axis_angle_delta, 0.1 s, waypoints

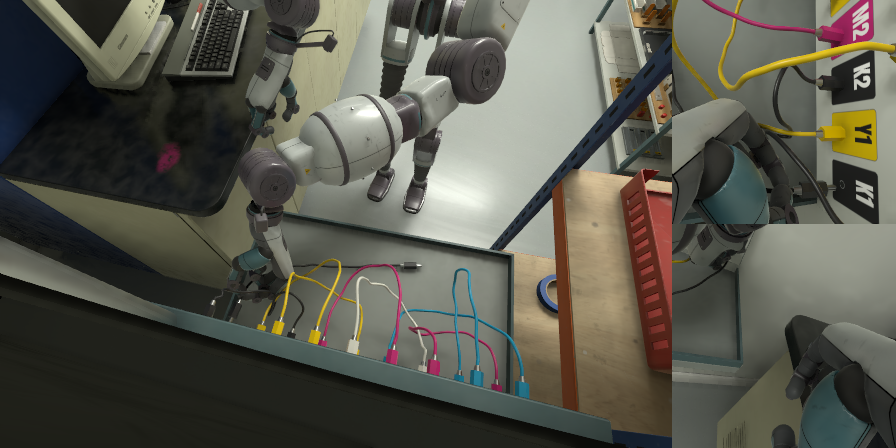R 557 -199 960, -1 -3 -100, 94 -34 0, 17, tips 24 32 133, 25 85 135, 8 54 93. L 940 -90 905, 78 -45 -44, 10 -61 79, 0, tips 26 -48 133, 28 -65 136, 9 -56 78. Base. Camera 1010 198 1539, -40 -25 -88, -40 91 -7

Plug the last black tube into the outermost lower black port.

right position: 0.0 0.0 0.0; rotation: 0.46 -0.50 -0.74 0.7; thumb: 0.0 0.0 0.0; index: 0.0 0.0 0.0; middle: 0.0 0.0 0.0
left position: 0.7 0.1 0.0; rotation: -0.12 0.91 0.39 3.8; gripper: 0.0; thumb: 0.0 -1.3 -0.7; index: 0.3 1.3 -0.9; middle: 0.0 0.0 -0.1
base: 0.0 0.0 0.0
